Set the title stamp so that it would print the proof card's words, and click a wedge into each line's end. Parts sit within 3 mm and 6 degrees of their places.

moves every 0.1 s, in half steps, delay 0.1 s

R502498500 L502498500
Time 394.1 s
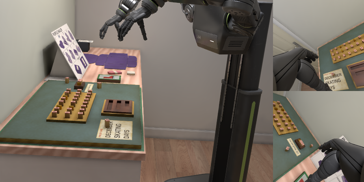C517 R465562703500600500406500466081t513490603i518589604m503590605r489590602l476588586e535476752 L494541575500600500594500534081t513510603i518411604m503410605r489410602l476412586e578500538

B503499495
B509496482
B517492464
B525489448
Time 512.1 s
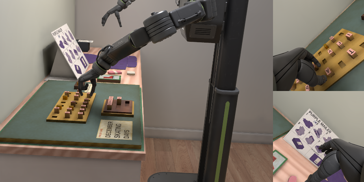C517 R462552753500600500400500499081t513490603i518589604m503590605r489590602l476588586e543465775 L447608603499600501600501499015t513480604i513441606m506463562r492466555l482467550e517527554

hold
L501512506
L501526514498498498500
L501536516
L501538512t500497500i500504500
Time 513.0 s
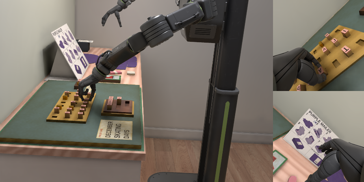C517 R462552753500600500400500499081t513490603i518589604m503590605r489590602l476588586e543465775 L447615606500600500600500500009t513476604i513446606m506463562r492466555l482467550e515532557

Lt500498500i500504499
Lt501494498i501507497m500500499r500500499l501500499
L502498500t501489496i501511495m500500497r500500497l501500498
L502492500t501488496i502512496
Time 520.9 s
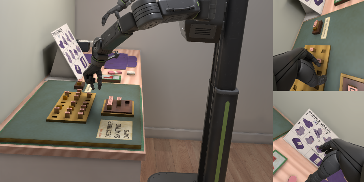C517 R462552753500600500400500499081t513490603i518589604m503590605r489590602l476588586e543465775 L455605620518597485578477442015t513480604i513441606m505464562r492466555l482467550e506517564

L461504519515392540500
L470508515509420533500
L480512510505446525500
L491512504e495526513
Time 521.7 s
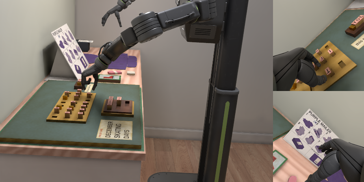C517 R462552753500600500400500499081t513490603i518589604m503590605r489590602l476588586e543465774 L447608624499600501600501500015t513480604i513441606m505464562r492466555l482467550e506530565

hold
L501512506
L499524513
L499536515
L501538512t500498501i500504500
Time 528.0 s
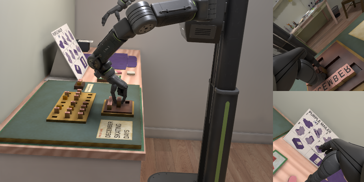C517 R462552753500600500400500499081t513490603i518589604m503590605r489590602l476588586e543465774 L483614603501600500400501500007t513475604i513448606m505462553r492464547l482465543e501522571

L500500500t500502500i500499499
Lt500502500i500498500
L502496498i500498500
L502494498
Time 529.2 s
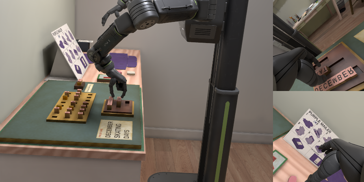C517 R462552753500600500400500499081t513490603i518589604m503590605r489590602l476588586e543464774 L480608605494600498401494484015t513480604i513441606m505464560r492465552l482467547e503517567

L438490546481374535500r500501503l501501503e511500485
L433494551478368529500m500500501
L429496552478366523500
L428496554481366514500
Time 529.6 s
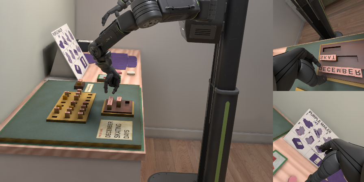C517 R462552753500600500400500499081t513490603i518589604m503590605r489590602l476588586e543465774 L471606611483596480431474432015t513480604i513441606m505464562r492466555l482467550e505516564

L425498551488364509500e477506534
L425498549495364505500e475510536
L424500547505364503500e477506536
L426498545511366506500e480510531
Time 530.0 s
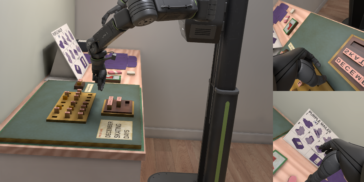C517 R462552753500600500400500499081t513490603i518589604m503590605r489590602l476588586e543464774 L460605618498593463494463407015t513480604i513441606m505464562r492467555l482468550e501516570

L427498542519366510500e483506526
L429498542522366518500e491512516
L431498539526366527500e497534507
L433498541526368533500e501552506
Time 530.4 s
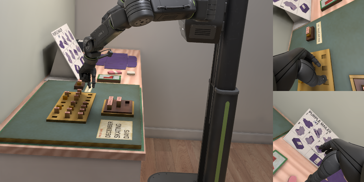C517 R462552753500600500400500499081t513490603i518589604m503590605r489590602l476588586e543465774 L449605625518595476559470425015t513480604i513441606m505464562r492466555l482468550e498516574

L440502537522378538500
L446504534517394539500
L460510525509420535500
L473514518505446525500
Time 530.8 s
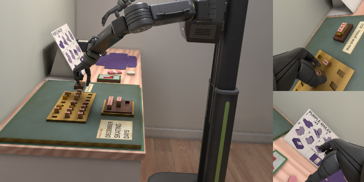C517 R462552753500600500400500499081t513490603i518589604m503590605r489590602l476588586e543464774 L439606632510599497596489475015t513480604i513441606m505464562r492466555l482468550e499524575

L488512509
hold
L500502500
hold
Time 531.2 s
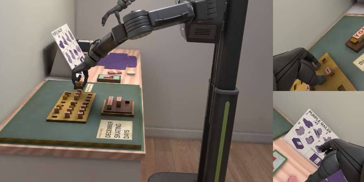C517 R462552753500600500400500499081t513490603i518589604m503590605r489590602l476588586e543464774 L435608635500600500600500498015t513480604i513441606m505464562r492467555l482468550e498530578

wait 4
L502500498
hold
hold
hold
L501512506500498500500
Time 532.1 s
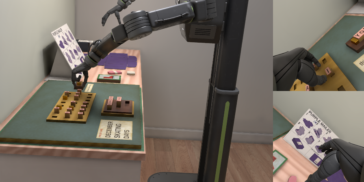C517 R462552753500600500400500499081t513490603i518589604m503590605r489590602l476588586e543464774 L435608634500600500600500499015t513480604i513441606m505464562r492467555l482468550e498530578

L501524512
L501536514
L501536512500498500500t500497500i500504500
L501530506t500495500i500506500
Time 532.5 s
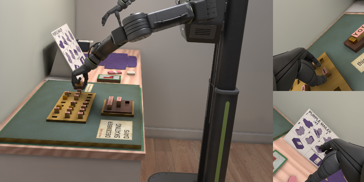C517 R462552753500600500400500499081t513490603i518589604m503590605r489590602l476588586e543464774 L435612636500600500600500499015t513480604i513441606m505464562r492467555l482468550e498532580

L502520502t500495500i500506500
L502510500t500496500i500507500
Lt500496500i500507500
Lt500498500i500504499
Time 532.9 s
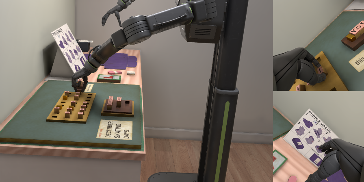C517 R462552753500600500400500499081t513490603i518589604m503590605r489590602l476588586e543464774 L435615637500600500600500500007t513475605i513447606m505463562r492467555l482468550e497535582

Lt500493498i501507497m500500499r500500499l500499499
Lt501488496i502511495m500500497r500500497l500500498
L502492498t501487496i502512496e495488503
L502480498t501487496i502512496m500500497r500500497l501500498e496484499
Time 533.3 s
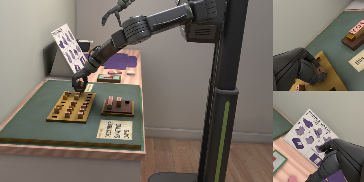C517 R462552753500600500400500499081t513490603i518589604m503590605r489590602l476588586e543464774 L435615637500600500600500500006t512475604i513449605m505463561r492466554l482467549e497535582

L503464497m500500497l501500498e496476493
L507444494r500500498e500468482
L514432489i502513496m500500497r500500498l500500498e504460471
L533438474
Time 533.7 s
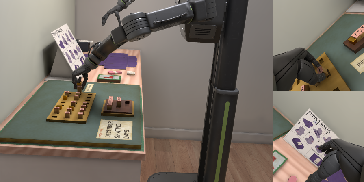C517 R462552753500600500400500499081t513490603i518589604m503590605r489590602l476588586e543464774 L435610636500600500600500500006t512474604i513449605m506463557r492467551l483467547e497532581

L554452456t502488496m500500497r500500498l500500498
L578470436
L596482422
L606490414m500499498r499499499l500499499e574486404
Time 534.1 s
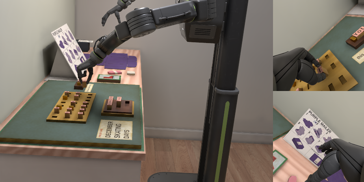C517 R462552753500600500400500499081t513490603i518589604m503590605r489590602l476588586e543464774 L443603630499600500600501500006t513475604i513449606m506463554r492467549l483467545e501527572

L612496413e582486407
L614498410e588486414
L614500410
L614502410r500499499l500499499
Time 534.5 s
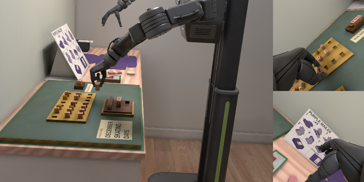C517 R462552753500600500400500499081t513490603i518589604m503590605r489590602l476588586e543464774 L459602616499600500600501500006t513475604i513449606m506462553r491466548l482466544e513525557

L612502413
L603504419
L589506430
L565510449
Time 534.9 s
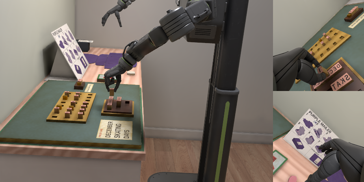C517 R462552753500600500400500499081t513490603i518589604m503590605r489590602l476588586e543464774 L476602603499600500600501500006t513475604i513449606m506462553r492465547l482465543e530523545

L544518466
L523530483
L511538494
L506540499
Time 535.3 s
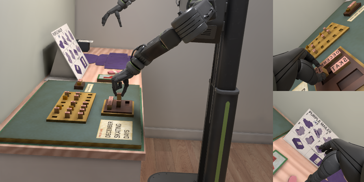C517 R462552753500600500400500499081t513490603i518589604m503590605r489590602l476588586e543464774 L482605597500600500600500500006t513475604i513449606m506462553r492465547l482465543e540523541

L502532500
L502520500
L502510500
hold
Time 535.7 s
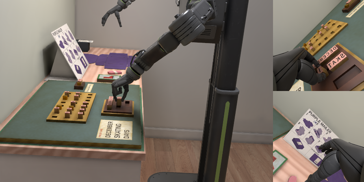C517 R462552753500600500400500499081t513490603i518589604m503590605r489590602l476588586e543464774 L483610597500600500600500500006t513475604i513449606m506462553r492465547l482465543e538525542

hold
hold
hold
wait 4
L501498504
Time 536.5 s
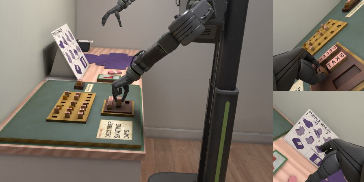C517 R462552753500600500400500499081t513490603i518589604m503590605r489590602l476588586e543464774 L483610597500600500600500500006t513475604i513449606m506462553r492465547l482465543e538525542

L500500508
L499500513e485500505
L497502513e479500509
L496506509
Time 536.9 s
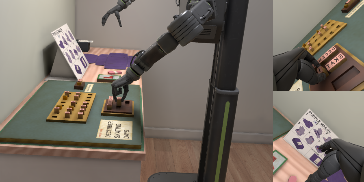C517 R462552753500600500400500499081t513490603i518589604m503590605r489590602l476588586e543464774 L482611599500600500600500500006t513475604i513449606m506462553r492465547l482465543e537526542

L497510507500500502500
L499512504499500504500
L503514503499500506500
L505514503499500506500
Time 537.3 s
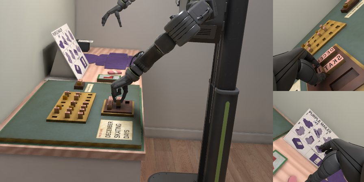C517 R462552753500600500400500499081t513490603i518589604m503590605r489590602l476588586e543464774 L482612600499600500600501500006t513475604i513449606m506462553r492465547l482465543e535526543

L505512503501500506500
L505508503
L502504502501500504500
hold
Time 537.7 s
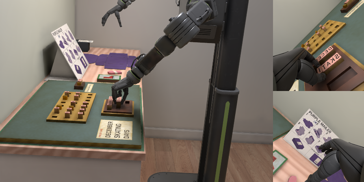C517 R462552753500600500400500499081t513490603i518589604m503590605r489590602l476588586e543464774 L482614600496600500600504500006t513475604i513449606m506462553r492465547l482465543e535528544

hold
Lt500488497r500499499
hold
L502500502t500492498i501508498r500499500
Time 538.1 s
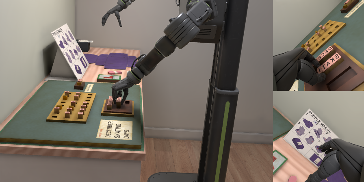C517 R462552753500600500400500499081t513490603i518589604m503590605r489590602l476588586e543464774 L482614600495600500600505500007t513475604i513449606m506462553r492465547l482465543e535528544

Lt500498499i500502499r500500501
Lt501500500i500499500r500501501
L502500502t501501500i500499500r500501500
Lt501502500i500498500
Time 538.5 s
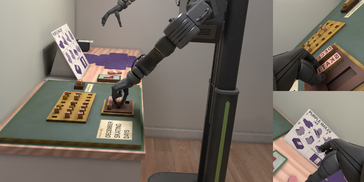C517 R462552753500600500400500499081t513490603i518589604m503590605r489590602l476588586e543464774 L482614600495600500600505500009t512476605i513448606m506462552r492465548l482465543e535528544

L504500501t501502500i500498500
Lt500502500i500498500
L504498499t500501500i500497500m500500502r500500502l500501502
L502492500t500499500m500501506r500501505l500502505
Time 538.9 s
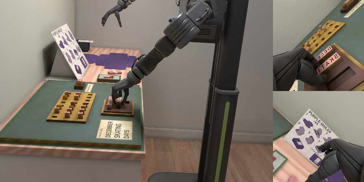C517 R462552753500600500400500499081t513490603i518589604m503590605r489590602l476588586e543464774 L482614600495600500600505500012t513478605i513446606m506462553r492465547l482465543e535528544

L502484500m500500506r500501504
L500474500t500502500i500497500l500500502
L495464497m499499503r500500502l501500501
L483458489l501500501
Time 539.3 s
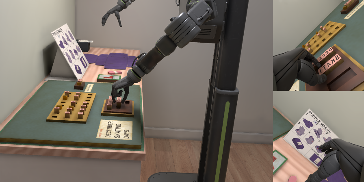C517 R462552753500600500400500499081t513490603i518589604m503590605r489590602l476588586e543464774 L482612600495600500600505500014t513479605i513442606m506462559r492466552l482467547e535528543

L459460478500500498500r500500502l501501502
L431468466m500500501r500500502
L402478452500500498500l500500501e473478508
Re501506504 L383484441500500498500r500500502e460478515
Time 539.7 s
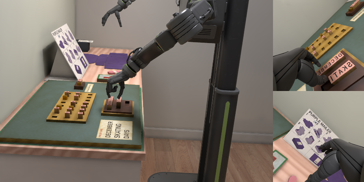C517 R463552753500600500400500499081t513490603i518589604m503590605r489590602l476588586e543464774 L475607597496600500600504500016t513480604i513441606m505462560r492466554l483468549e536524542

L372488435m500501501l500499501e449482521
L367492434500500498500e442482527
L367494434e432482535
L365496433500498498500m500500501e422484545
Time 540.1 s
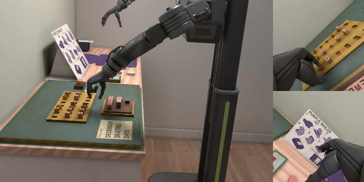C517 R462552753500600500400500499081t513490603i518589604m503590605r489590602l476588586e543465775 L456605587498600500600502500016t513480604i513441606m505463561r492466556l482467550e530521545

L365496433e421490552
L369496434500498498500m500500501e422502558
L381498440e425514561
L399504450e437526559
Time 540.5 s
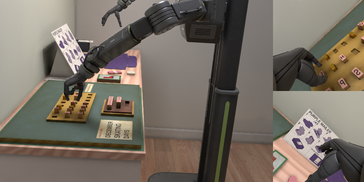C517 R462552753500600500400500499081t513490603i518589604m503590605r489590602l476588586e544465775 L435605577500600501600500500015t513480604i513441606m505463562r492466556l482467550e518519552

L427512465e453534549
L455516479
L479514488
hold
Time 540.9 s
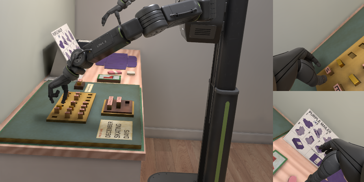C517 R462552753500600500400500499081t513490603i518589604m503590605r489590602l476588586e544465775 L423607572500600501600500501015t513480604i513441606m505463562r492466556l482467550e510523560

hold
hold
hold
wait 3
L504500501
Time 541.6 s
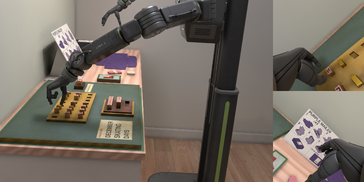C517 R462552753500600500400500499081t513490603i518589604m503590605r489590602l476588586e544465775 L422608571500600500600500501015t513480604i513441606m505463562r492466556l482467550e509525561

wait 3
L502510510
L502524518
L502534520
L503536514t500497500i500504500
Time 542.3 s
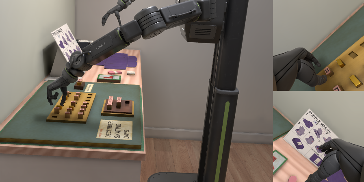C517 R462552753500600500400500499081t513490603i518589604m503590605r489590602l476588586e544465775 L423609572500600500600500501015t513480604i513441606m505463562r492466556l482467550e509525562

L502528508t500495500i500507500
L503520505
L502510502t499496500i500507500
Lt499496500i500507500
